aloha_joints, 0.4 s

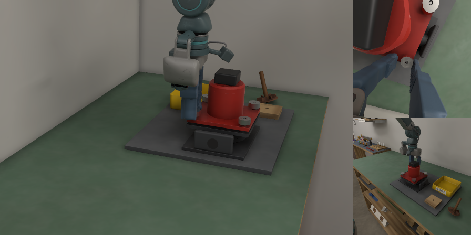R joints -18 47 88 0 46 -4, 621 189 87, -1 0 -100, -37 93 0, 35. Torso joints 256. Camera 40 1086 488, 53 -77 -36, -82 -58 4
[-0.309, 0.815, 1.529, -0.001, 0.800, -0.070, 0.39, 0.256]

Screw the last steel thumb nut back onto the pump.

[-0.310, 0.786, 1.589, 0.001, 0.764, -0.890, 0.38, 0.256]
